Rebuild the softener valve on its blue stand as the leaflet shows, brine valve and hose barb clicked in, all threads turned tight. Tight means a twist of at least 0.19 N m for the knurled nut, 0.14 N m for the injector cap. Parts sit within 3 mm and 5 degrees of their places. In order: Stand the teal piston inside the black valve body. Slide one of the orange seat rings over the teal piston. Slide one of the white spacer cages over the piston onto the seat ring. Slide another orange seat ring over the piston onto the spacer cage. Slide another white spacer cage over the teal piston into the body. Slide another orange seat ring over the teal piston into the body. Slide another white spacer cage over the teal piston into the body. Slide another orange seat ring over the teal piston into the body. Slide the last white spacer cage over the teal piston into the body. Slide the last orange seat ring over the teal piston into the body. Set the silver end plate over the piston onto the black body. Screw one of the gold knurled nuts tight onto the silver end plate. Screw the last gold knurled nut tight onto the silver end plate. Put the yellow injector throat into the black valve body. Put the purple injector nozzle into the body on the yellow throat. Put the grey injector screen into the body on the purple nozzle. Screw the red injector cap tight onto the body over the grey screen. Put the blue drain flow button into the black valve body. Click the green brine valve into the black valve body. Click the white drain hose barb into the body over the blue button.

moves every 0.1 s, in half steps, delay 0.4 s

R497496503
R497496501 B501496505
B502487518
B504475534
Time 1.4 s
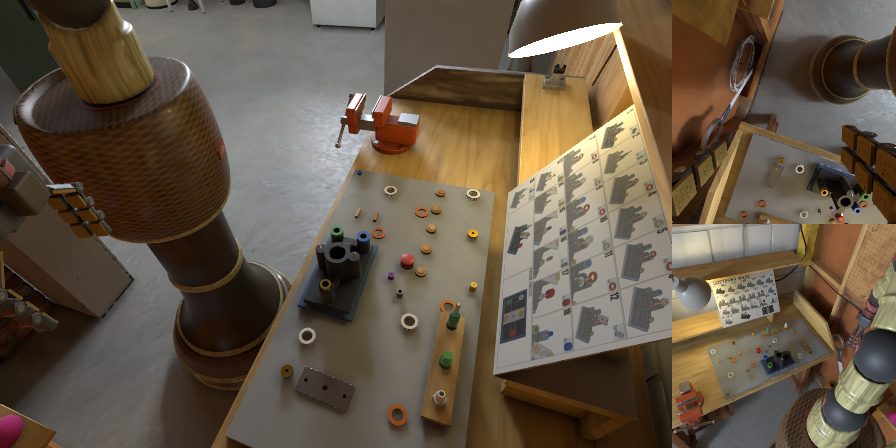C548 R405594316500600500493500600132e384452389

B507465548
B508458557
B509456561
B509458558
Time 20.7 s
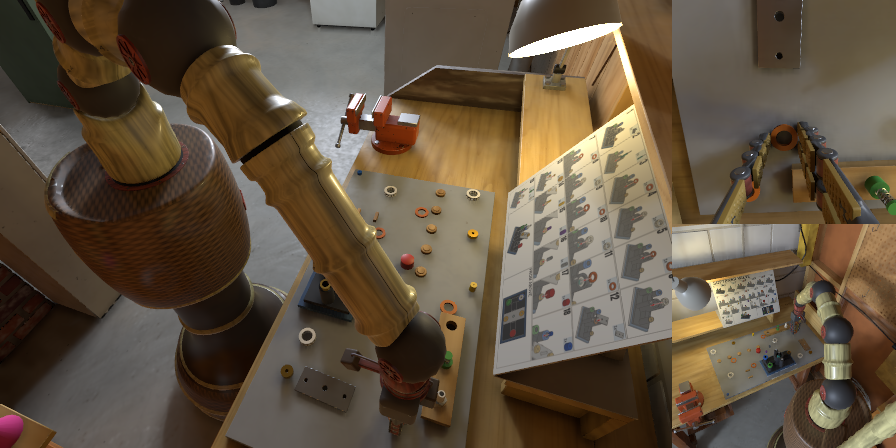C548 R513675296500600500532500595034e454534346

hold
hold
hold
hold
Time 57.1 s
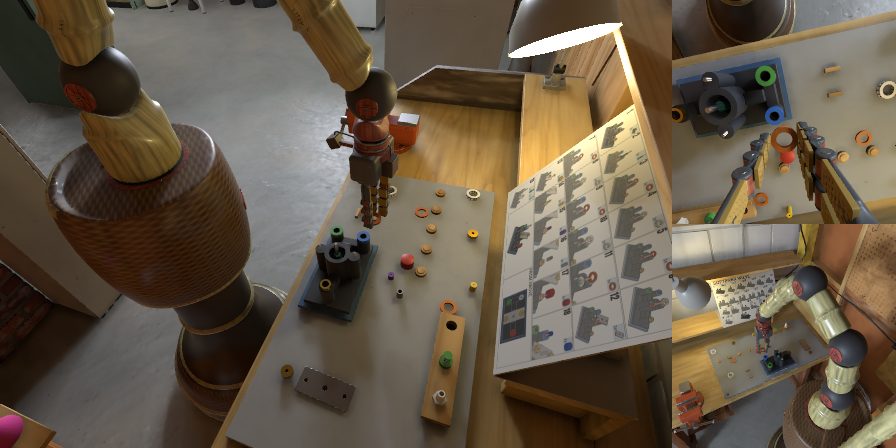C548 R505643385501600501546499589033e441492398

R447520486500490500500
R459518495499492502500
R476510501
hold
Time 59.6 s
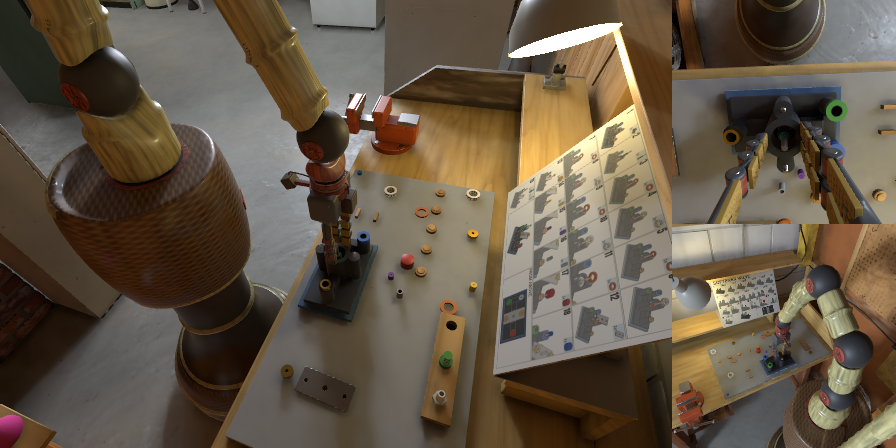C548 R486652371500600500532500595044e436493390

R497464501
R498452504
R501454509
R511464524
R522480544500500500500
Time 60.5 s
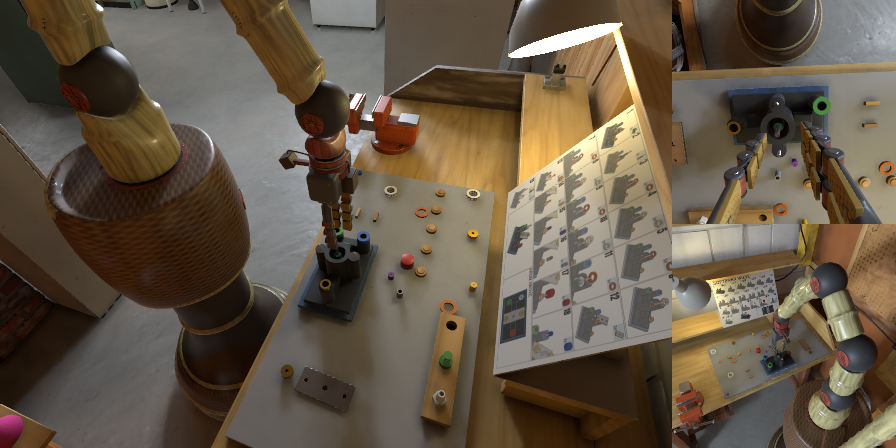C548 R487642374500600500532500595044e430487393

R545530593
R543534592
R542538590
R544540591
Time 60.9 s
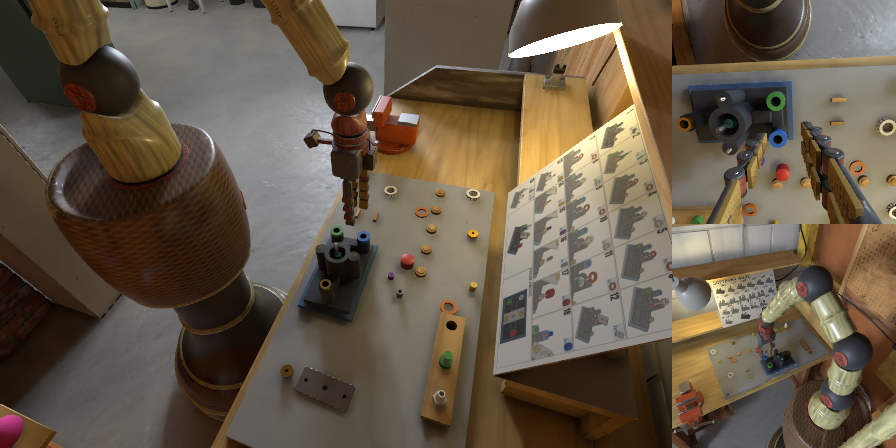C548 R497645393499600499532501595044e437490401

R544542591
R543542588
R541542583
R538542575
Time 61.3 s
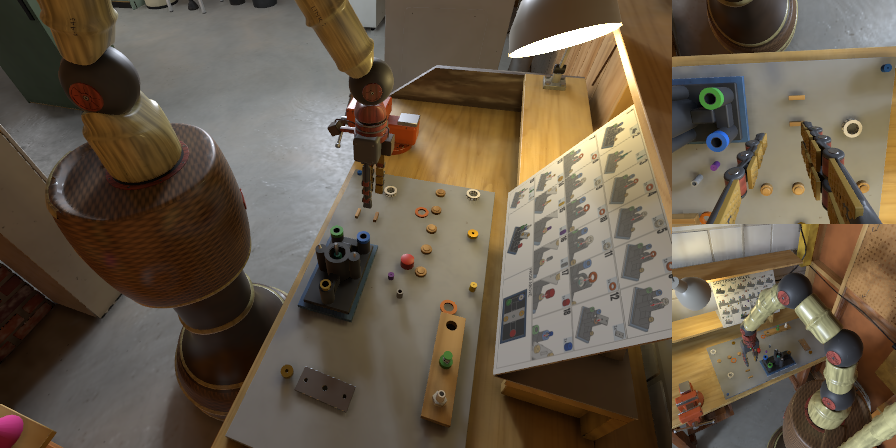C548 R507653413499600499532501595044e447497411

R528536557
R519526541
R508512521
hold
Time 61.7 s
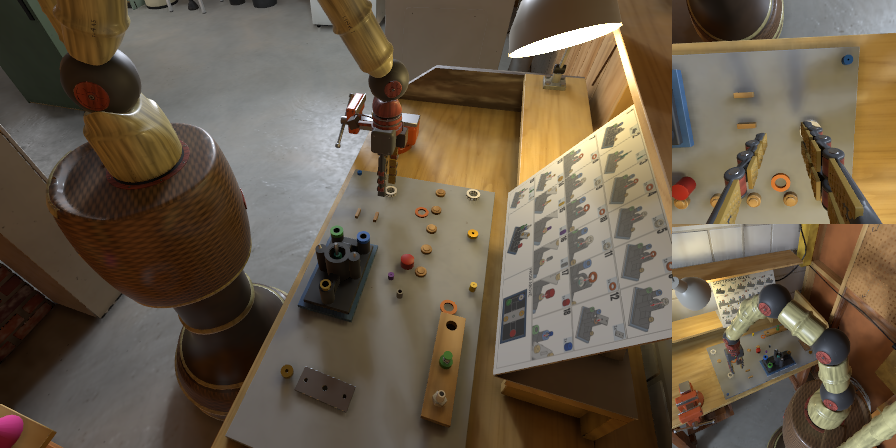C548 R517663432499600499532501595044e457507422

hold
hold
hold
hold
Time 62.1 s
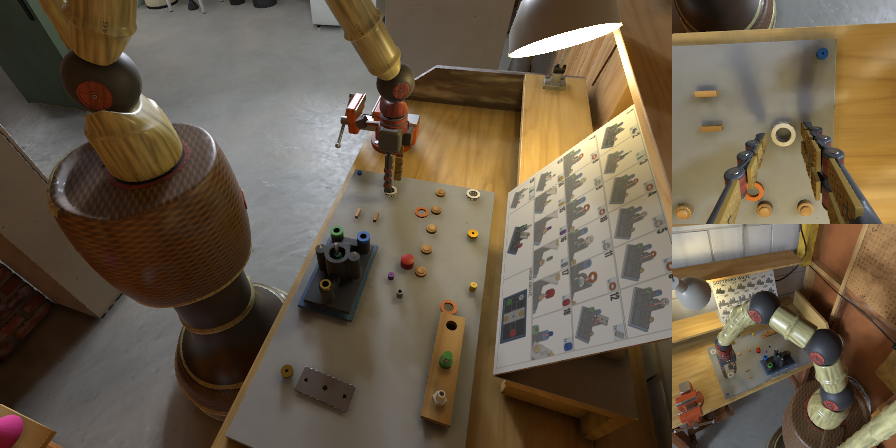C548 R520668440499600500532501595044e461513427

hold
R499496497
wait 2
R498498499
hold
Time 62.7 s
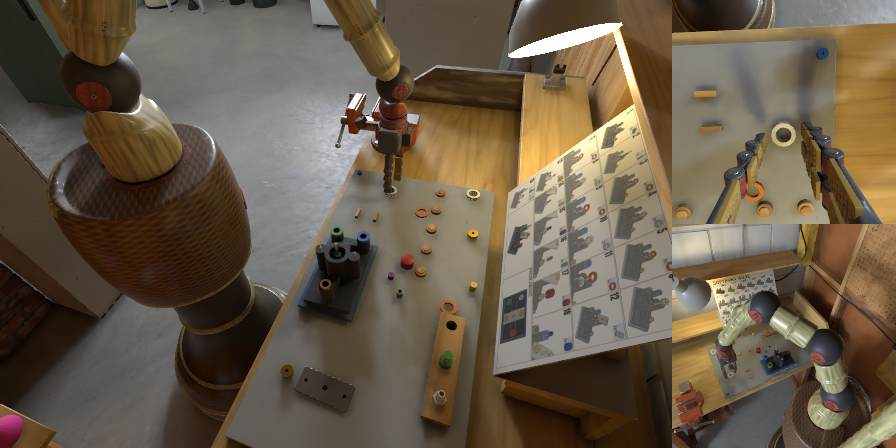C548 R520668440500600500532500595044e461513427

R498504499
R501516498
R499524497
R498520499
R498512499
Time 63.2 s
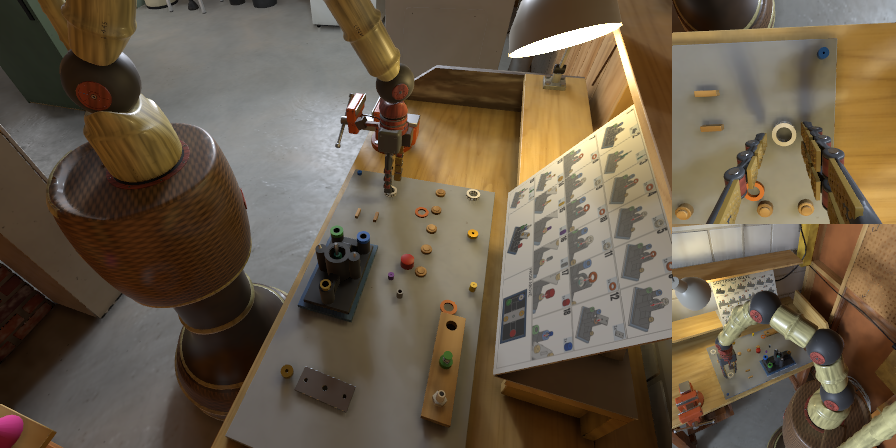C548 R520668439500600500532500595044e461513427

hold
hold
hold
hold
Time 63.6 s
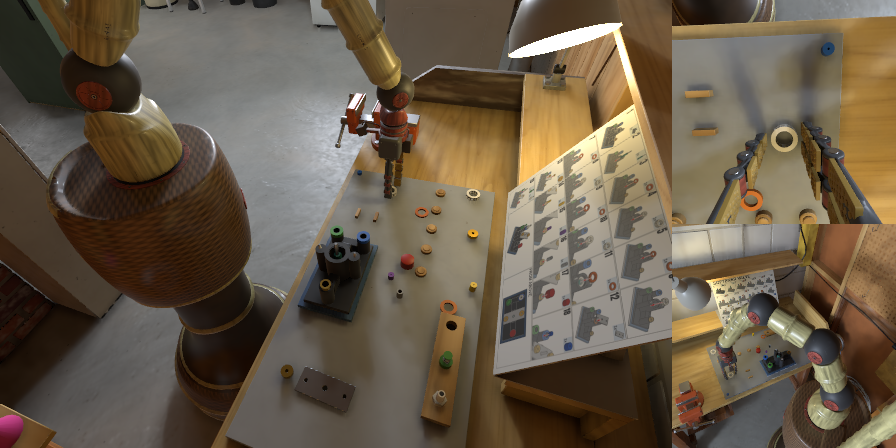C548 R521673439500600500532500595044e463517427

R500498500500500500482
hold
R498496499
hold
hold
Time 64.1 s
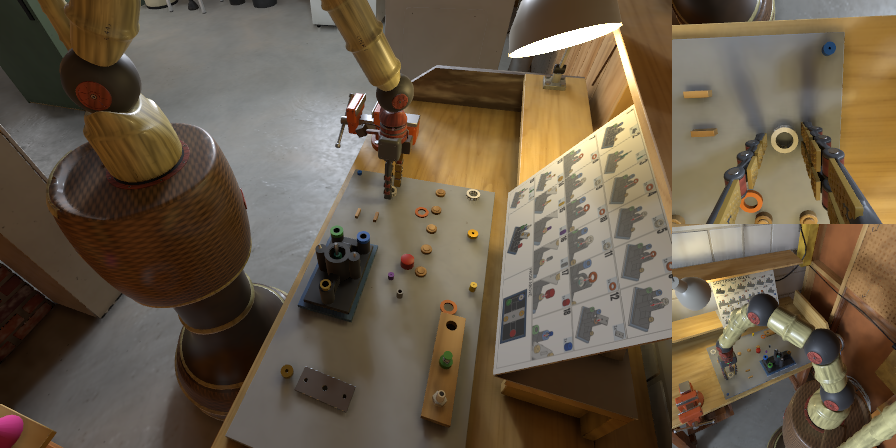C548 R521673439500600500532500595044e464517427

hold
hold
hold
hold
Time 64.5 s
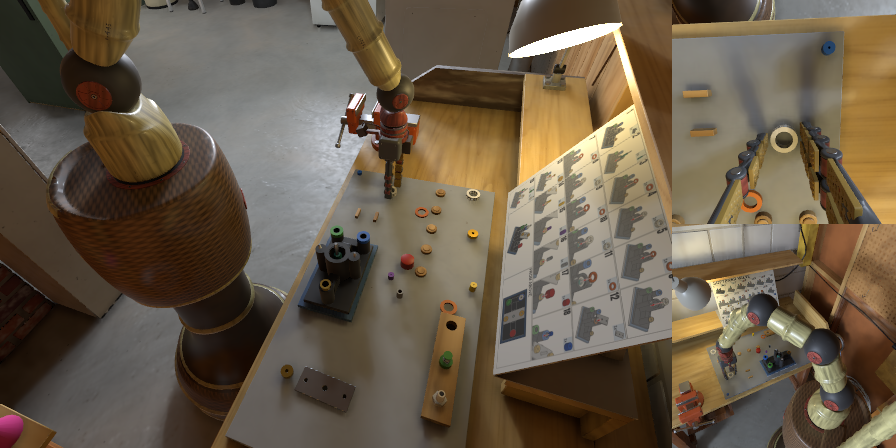C548 R521673439500600500532500595038e464517427

R498498499500500500490
hold
hold
hold
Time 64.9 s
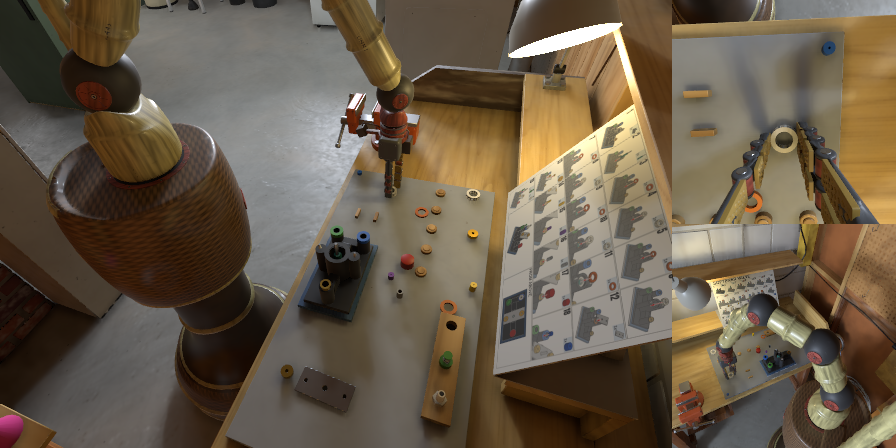C548 R521673439500600500532500595033e464517427

hold
hold
hold
R497478497
R495456491
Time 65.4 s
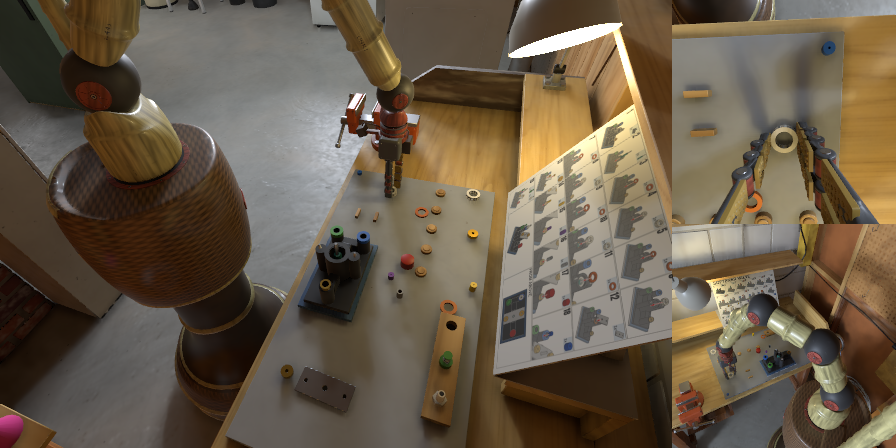C548 R521673439500600500532500595032e464517427

R488438477
R476432459501500503500
R468430438
R461434423500500504500
R454442413
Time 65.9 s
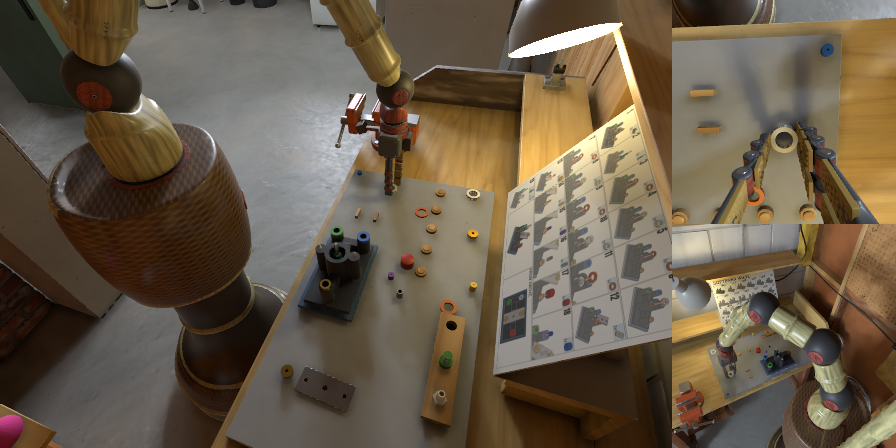C548 R521671439500600500532500595032e462514427

R452450410500500504500
R452456408499500506500
R451460405499500506500
R449466404
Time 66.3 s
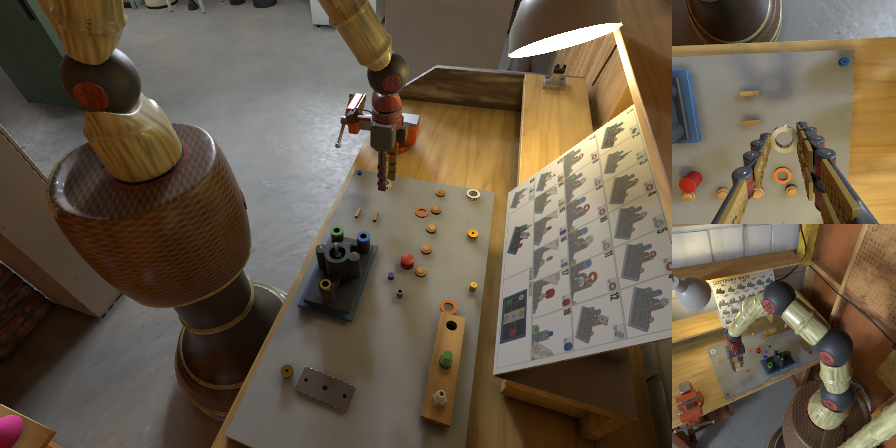C548 R514655426499600501532499595032e453502419

R448470404498500504500
R448474402499500506500
R448478402
R451486407498500504500
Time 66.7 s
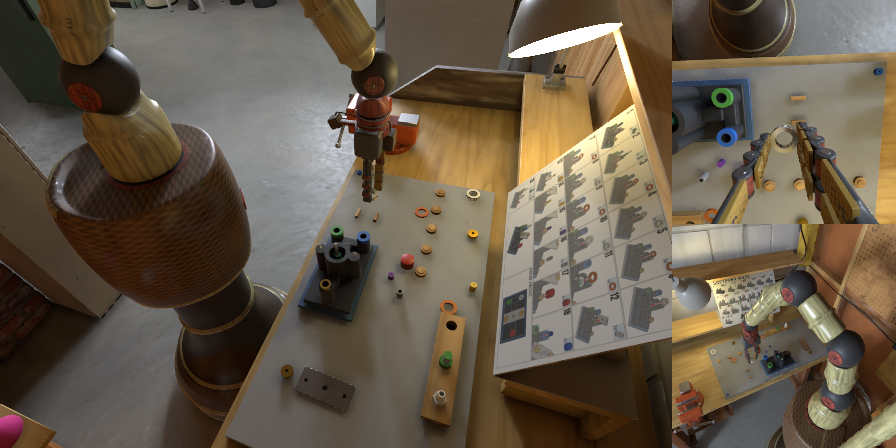C548 R505646409497600502532499595032e443493408

R455494418498500504500
R467506440
R478512465
R489510485
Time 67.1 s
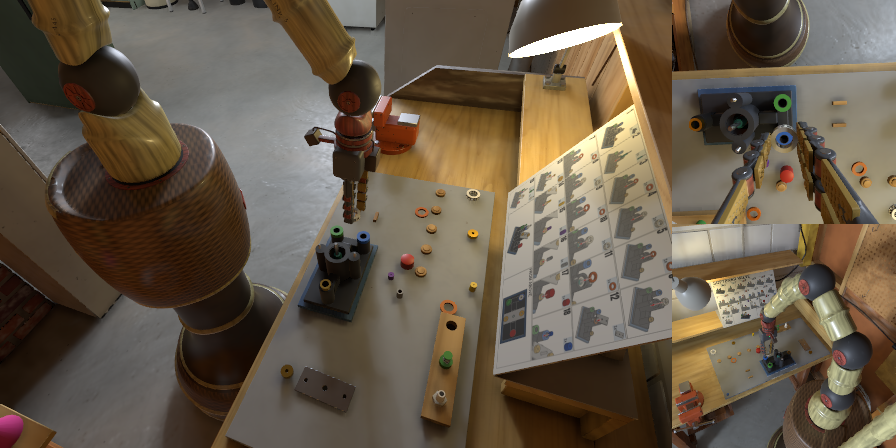C548 R495641388494600503532499595032e435489398

hold
hold
hold
hold
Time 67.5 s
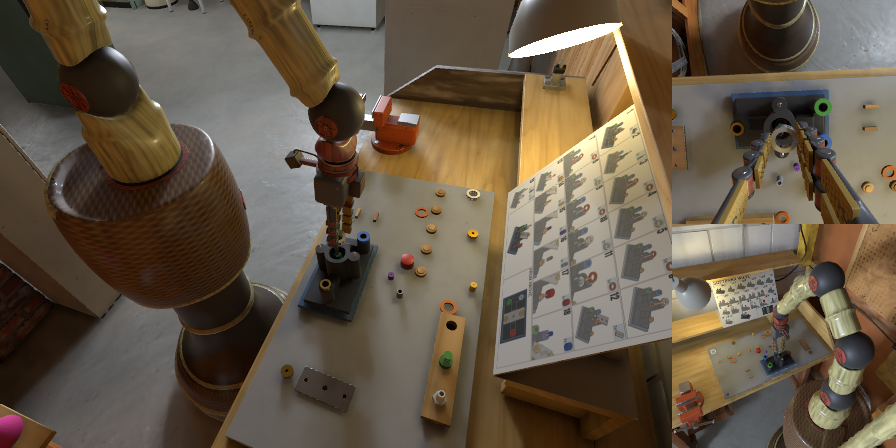C548 R487641371493600503532499595032e433489391

hold
R497496501
hold
hold
hold
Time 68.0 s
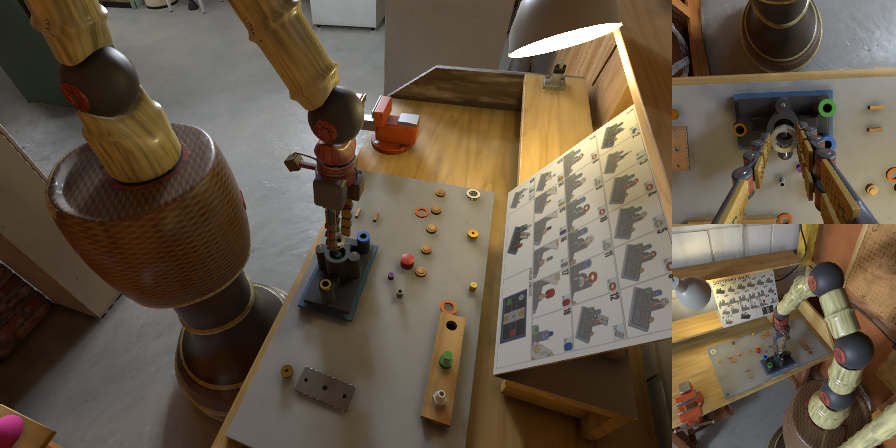C548 R486642371492600503532500595032e434489391

R492518503
R489536504
R493538501500500500500
R500526500
R502518501
R502510501499500497500
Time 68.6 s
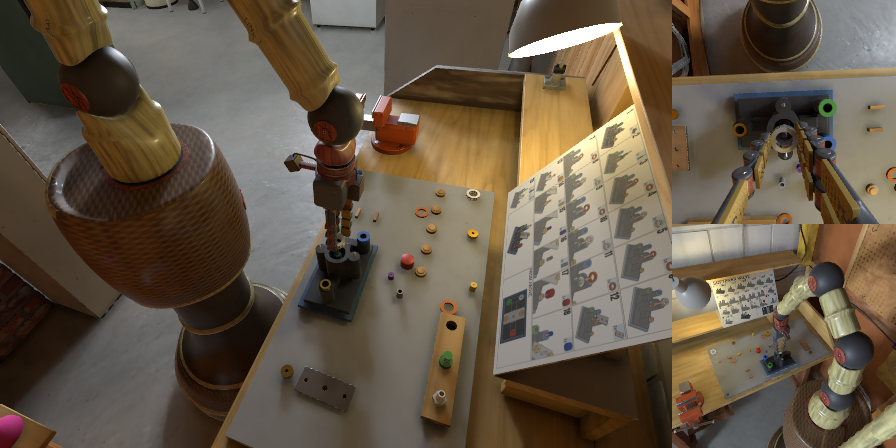C548 R486642371492600503532500595032e434490390

R497504501496500489500
R495500502494500484500
R495498502497500488500
hold
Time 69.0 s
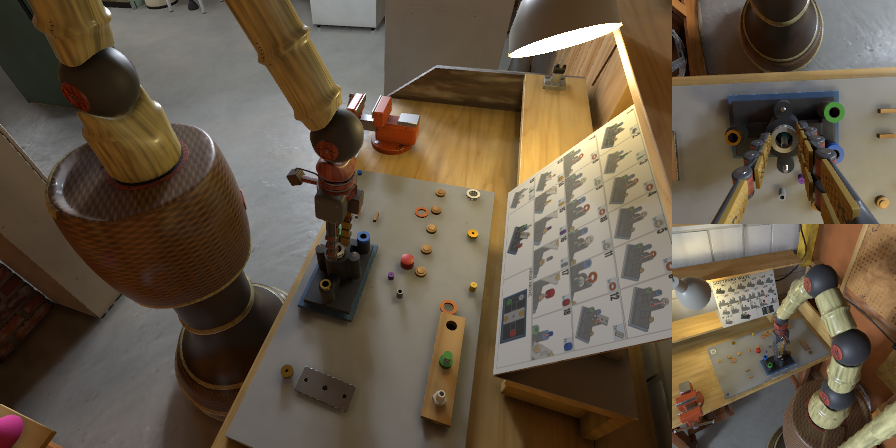C548 R486651371492600503532500595032e439494389

hold
hold
hold
R497496501500500500511
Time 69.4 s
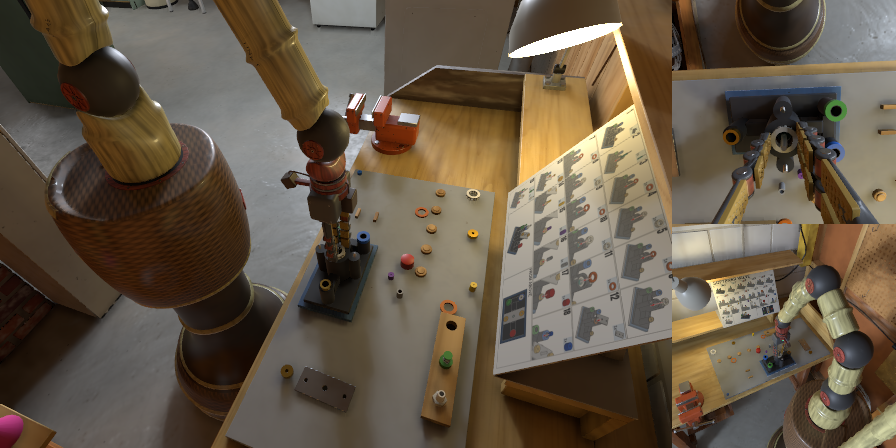C548 R486652371499600500532500595032e436493390

hold
hold
hold
hold
hold
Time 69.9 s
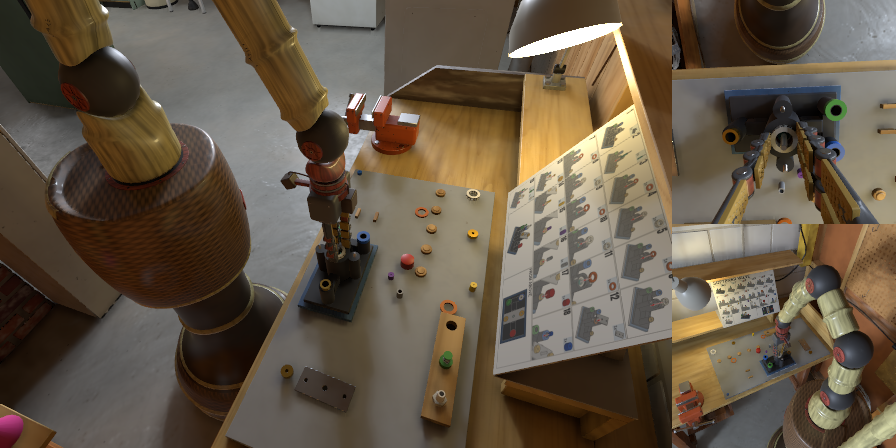C548 R486652371500600500532500595032e436493390

hold
hold
R497482501
R497466501
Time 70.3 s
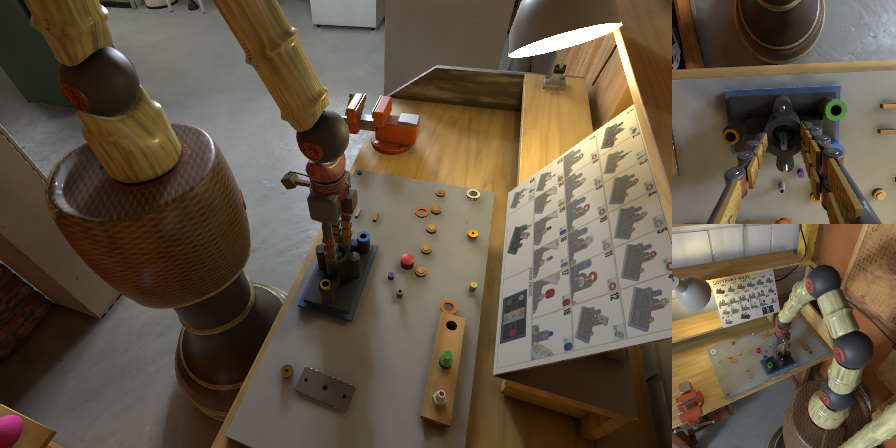C548 R486652371500600500532500595043e436493390

R497454501498498499500
R500454504
R514464517500494500500
R531480529502490501500
R550498545502486501500
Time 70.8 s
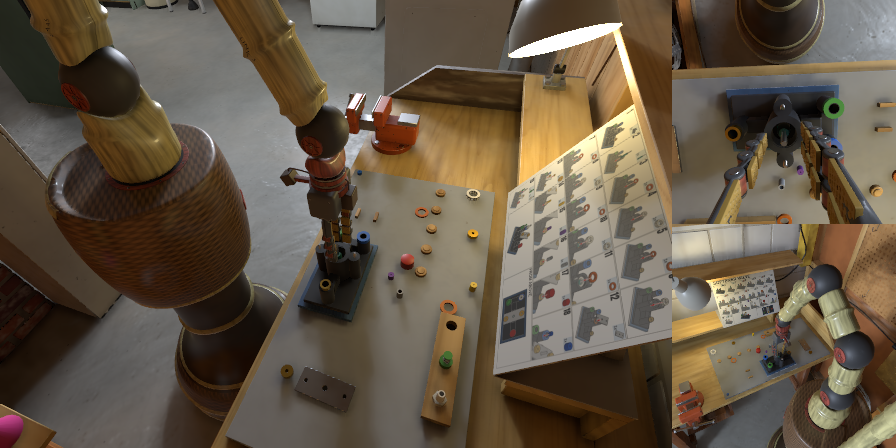C548 R486649371500600500532500595043e434491390

R566510559500484500500
R571518567500482500500
R571524567501480498500
R569530567501480498500
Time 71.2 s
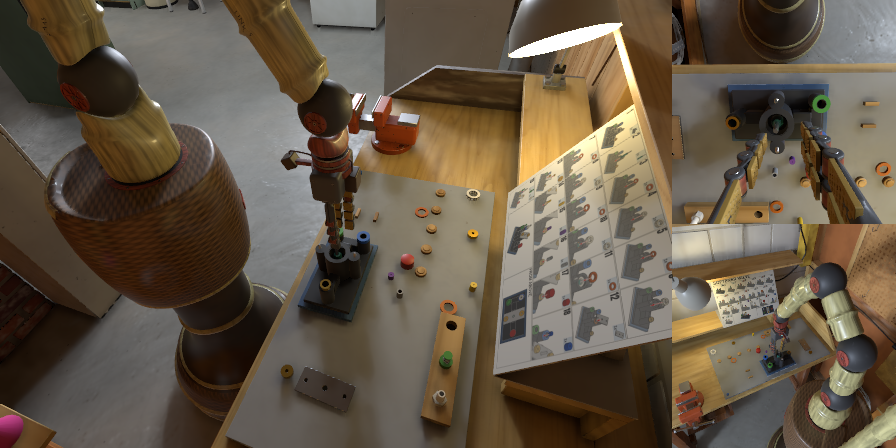C548 R489641374500600500528500596043e432488394

R569534567501480498500
R570536565501480498500
R570538565501480498500
R568540564502480496500
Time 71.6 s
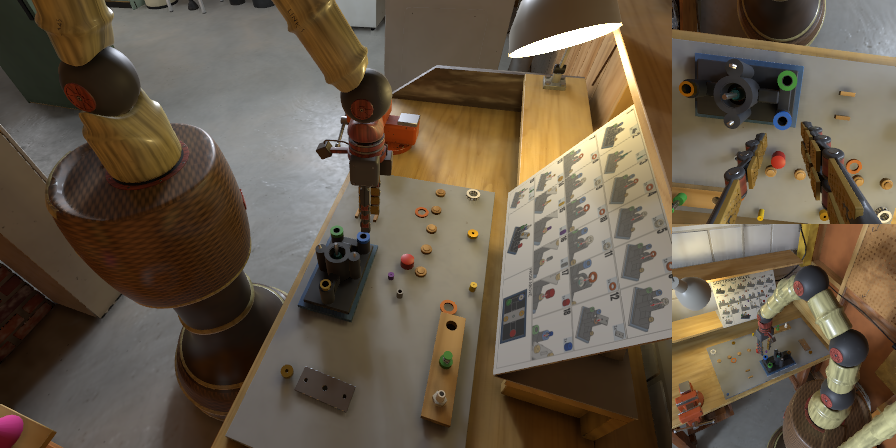C548 R505646388499600500515500599043e443494399

R567542563502480496500
R563544557501480498500
R558542553501482498500
R545534541502486496500
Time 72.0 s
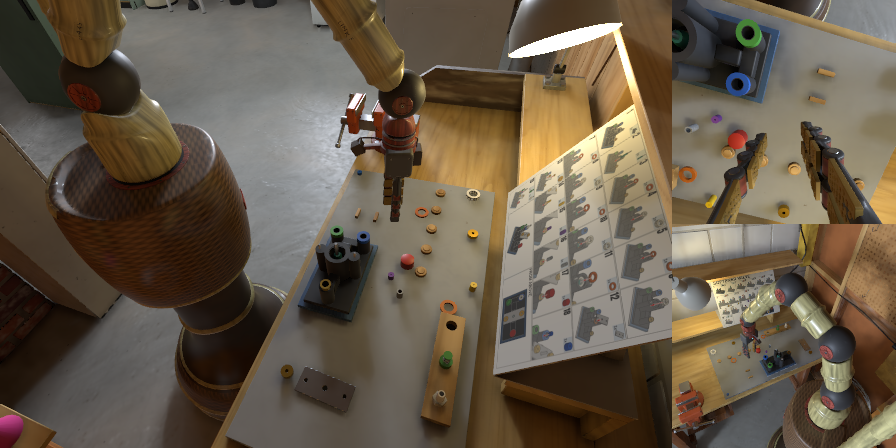C548 R521654402499600499500501600043e456504406

R529524528502490496500
R512510514
R500500504501498498500
hold
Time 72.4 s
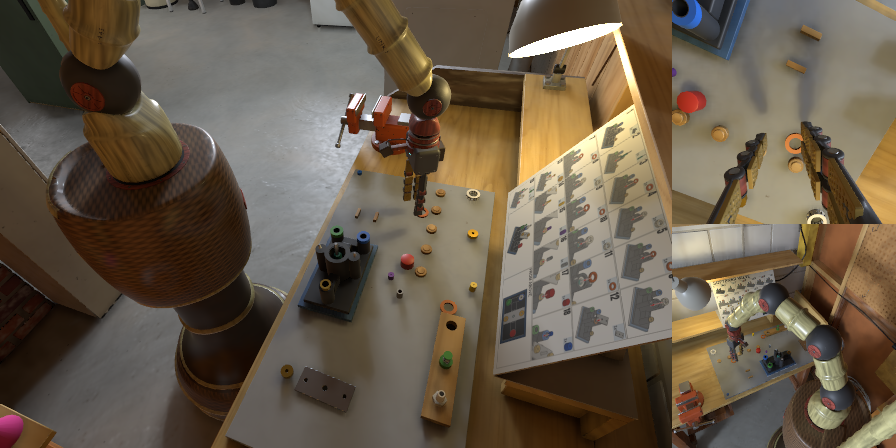C548 R535664415499600499485501599043e467516413

hold
R500516500
R503532499
R501534498
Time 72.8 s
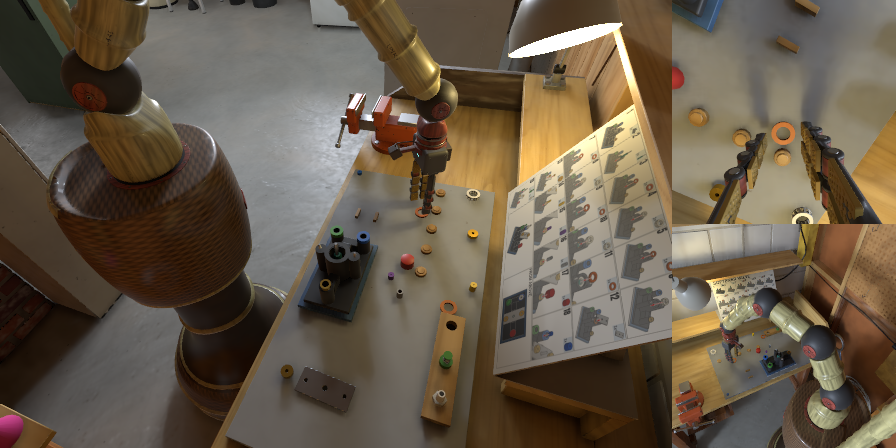C548 R539668419500600500481500598043e469520415

R498522499
R496508500
R496500500
hold
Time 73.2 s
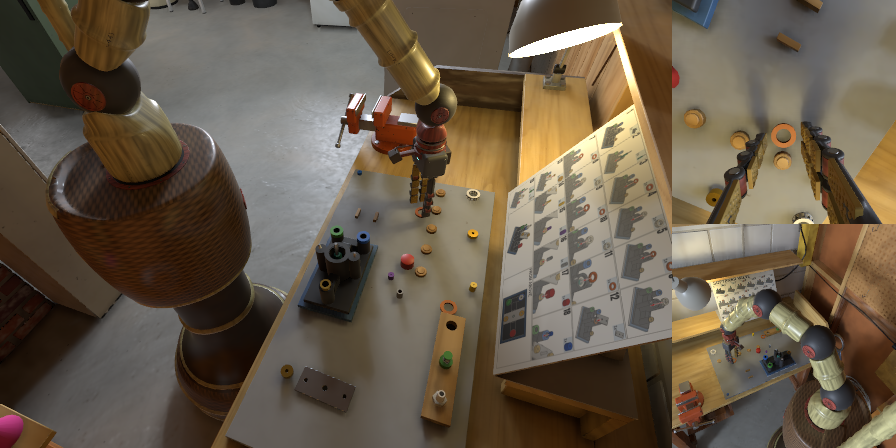C548 R539672419500600500480500598043e471523415

hold
R497500501500500500486
hold
hold
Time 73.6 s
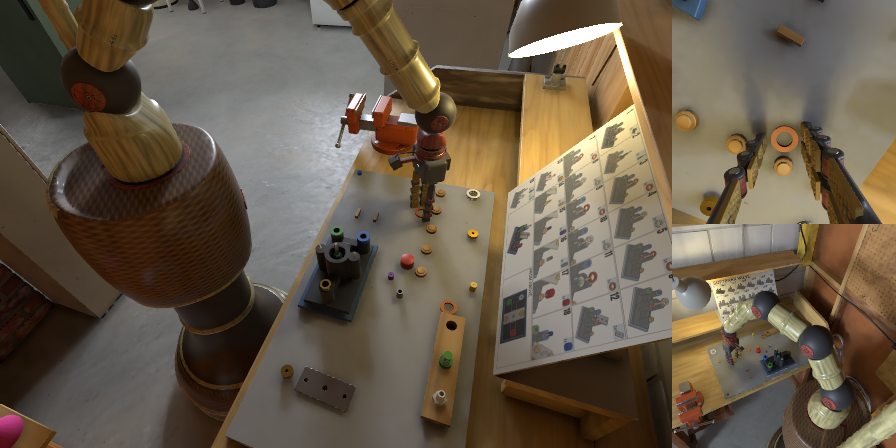C548 R540675419500600500481500598043e472525415

hold
hold
hold
hold
R496500500500500500495
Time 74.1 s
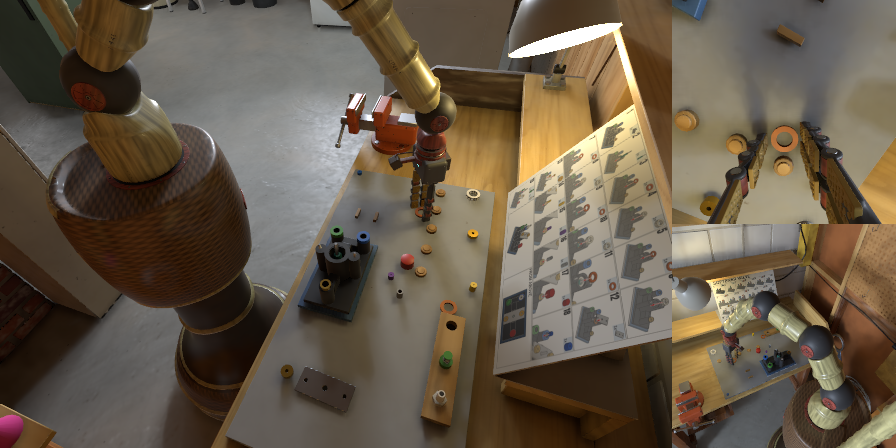C548 R540675419500600500481500598038e472525415

hold
hold
hold
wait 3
R494482498500502500500
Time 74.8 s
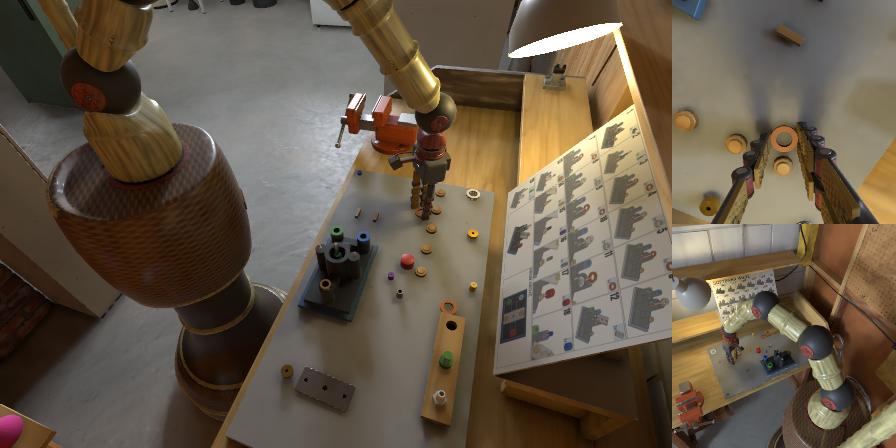C548 R540675419500600500481500598033e472525415

R491462496500506500500
R482440486500510500500
R466430472500514500500
R450428459500516500500
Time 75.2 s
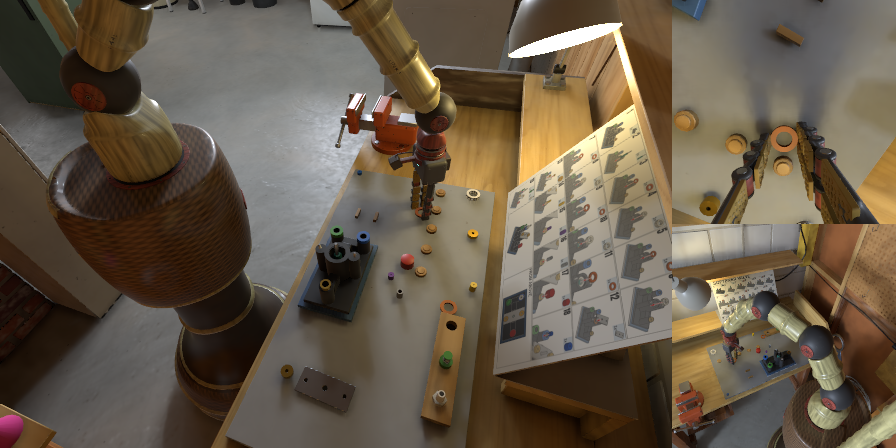C548 R539675419500600500481500598033e472525415

R440432448499518502500
R431440442499518502500
R428448439499520502500
R425456435499520502500
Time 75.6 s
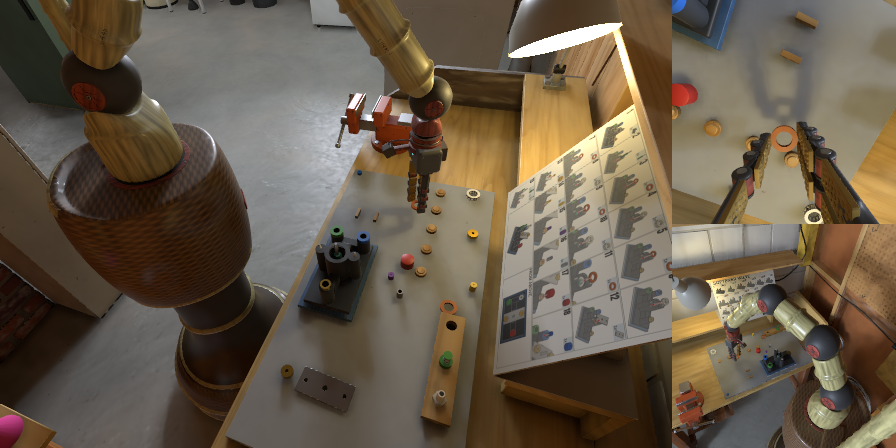C548 R536664415501600500488500599032e466516413

R424458435498518504500
R422462434498518504500
R422466432499520502500
R421472431499520502500
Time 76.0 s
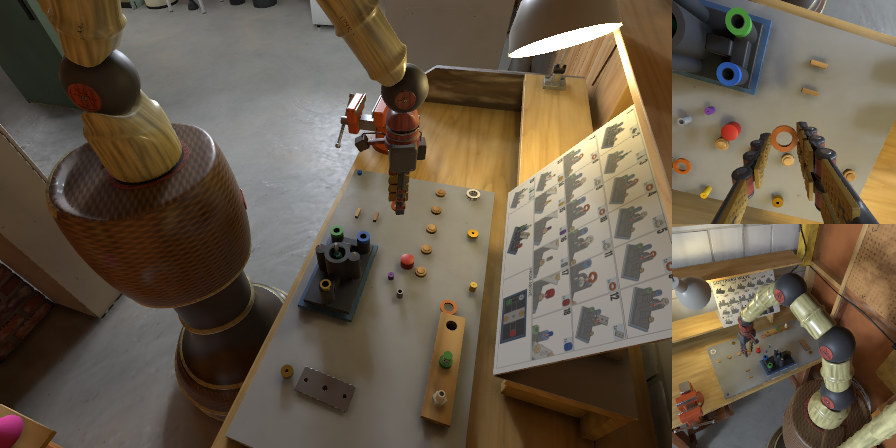C548 R520651401502600500503500600032e454502407

R420476433499518502500
R425484437499518502500
R433494443499516502500
R451504457499512502500
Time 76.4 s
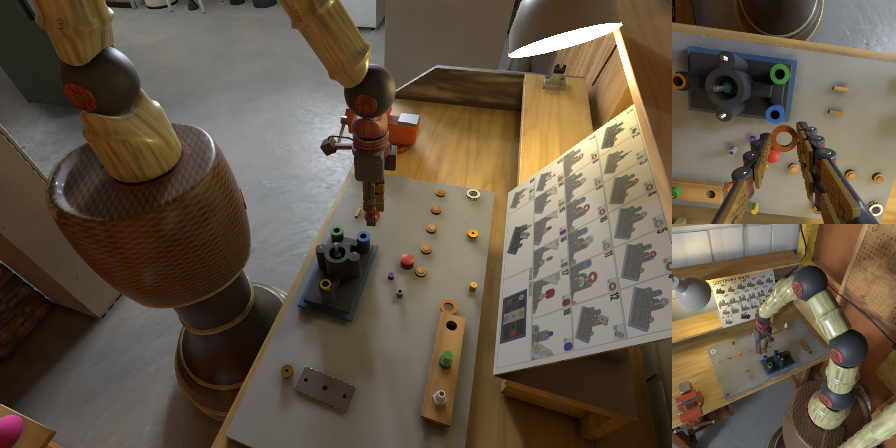C548 R504643386501600500518499598032e441493400

R468512473497508501500
R485510489
hold
R497496501
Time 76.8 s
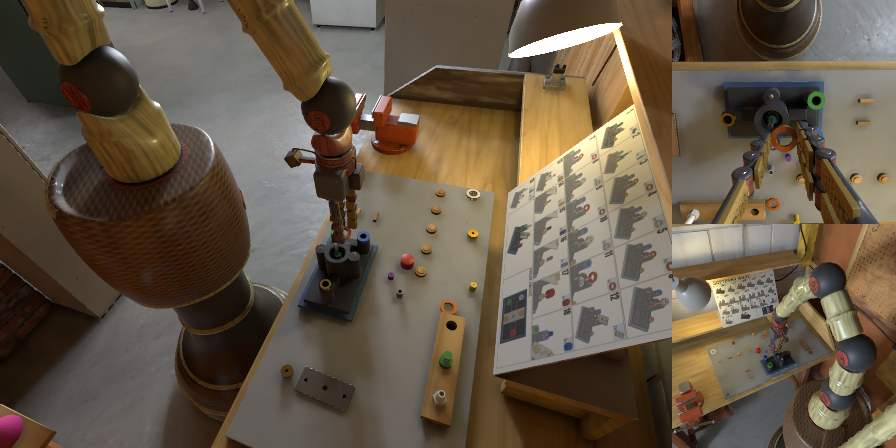C548 R489641373501600501530499595032e431488394

hold
hold
hold
R497512501
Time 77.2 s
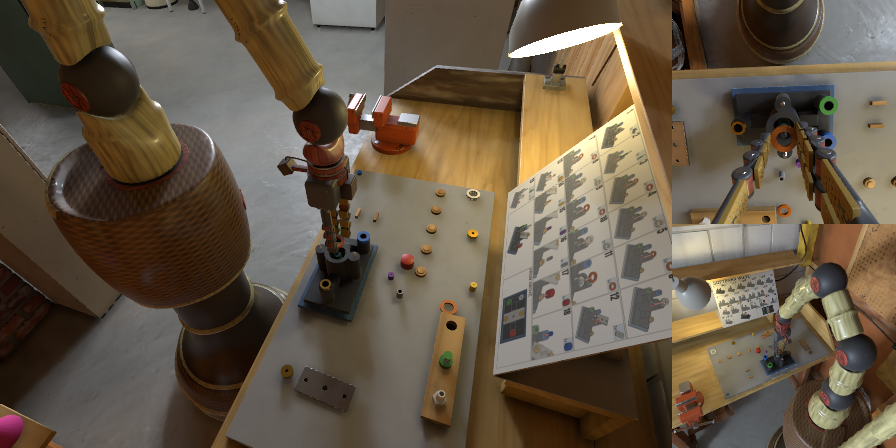C548 R486643371500600500532500595032e431488392

R497526501
R497530501
R497526501500500500500
R497520501
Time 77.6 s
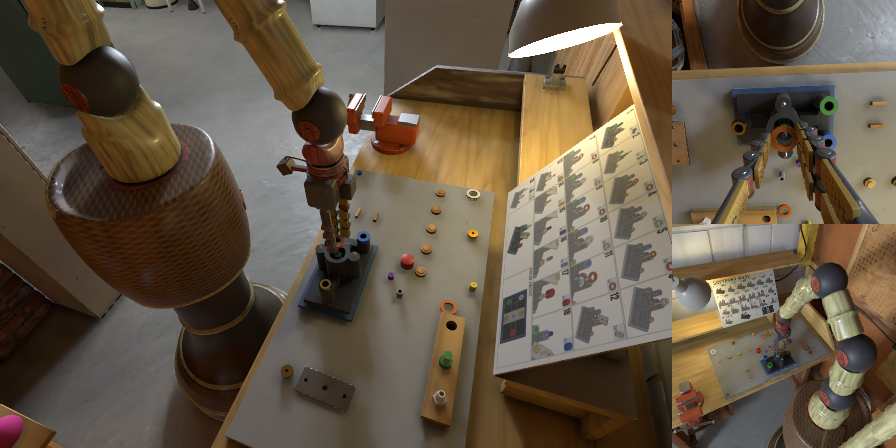C548 R486643371501600500532500595032e430488392

R497512501
R497504501
hold
R497496501
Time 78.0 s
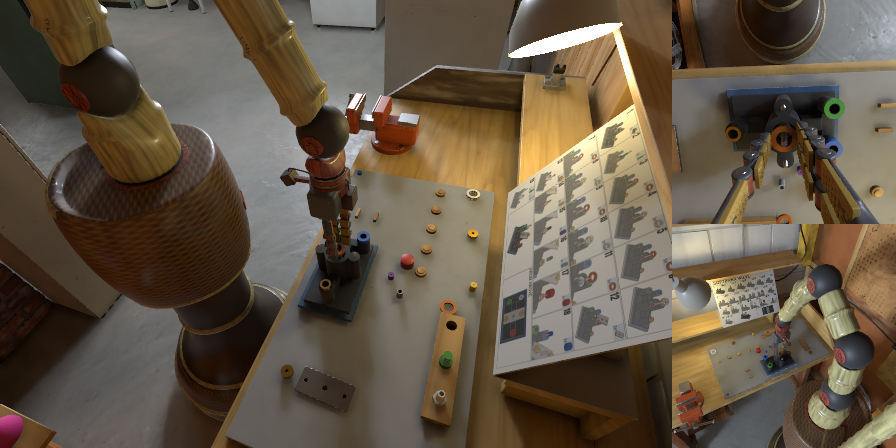C548 R486650371500600500532500595032e435492390

hold
R497496501500500500511
hold
hold
hold
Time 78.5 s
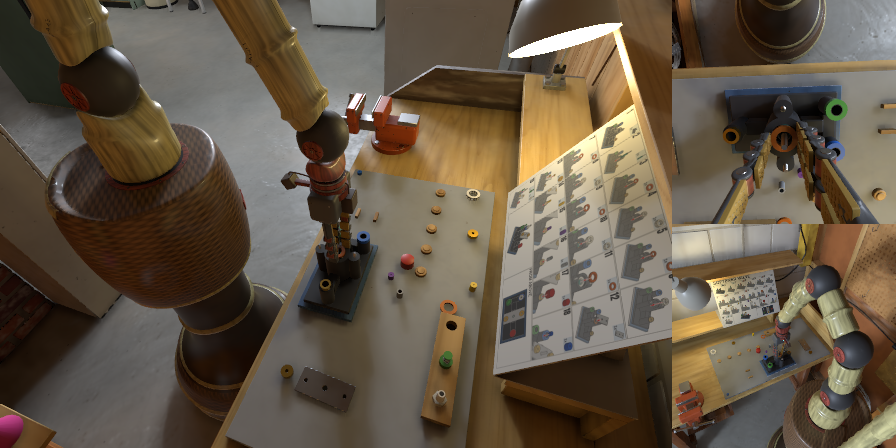C548 R486652371500600500532500595032e436493390

hold
hold
hold
hold
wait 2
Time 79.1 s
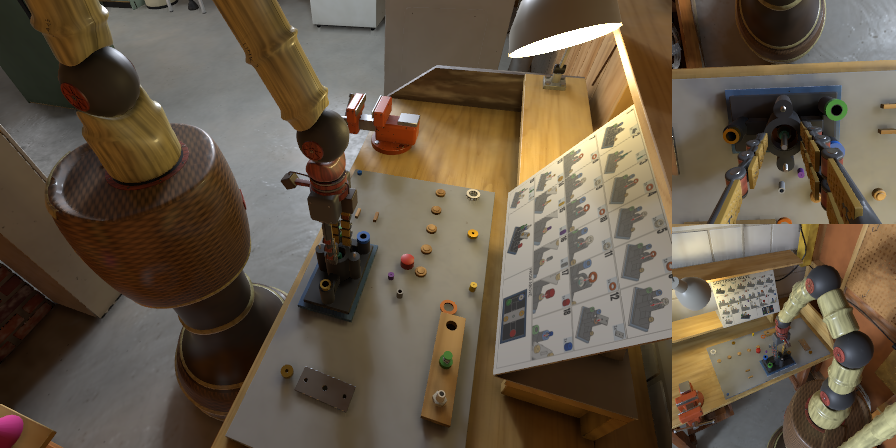C548 R486652371500600500532500595044e436493390

R497482501
R497466501
R499454502
R502452505
R518462514
R535478526
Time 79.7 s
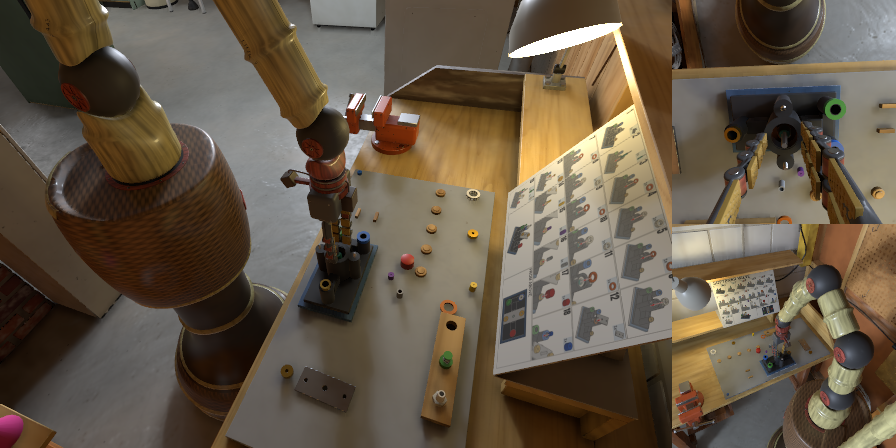C548 R486650371500600500532500595044e435492390

R557496540500500500500
R572510550
R578520557499500497500
R580524558
